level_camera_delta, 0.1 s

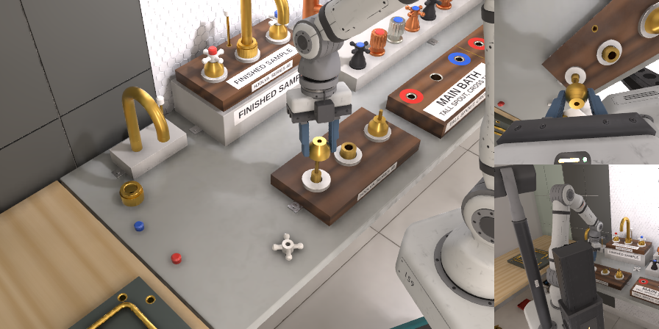R 116 771 800, 4 98 -21, 98 0 20, 42. Base. Camera 894, -2 71 70, 100 3 0

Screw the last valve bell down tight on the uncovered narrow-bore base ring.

R498513498500500500490 B500500500
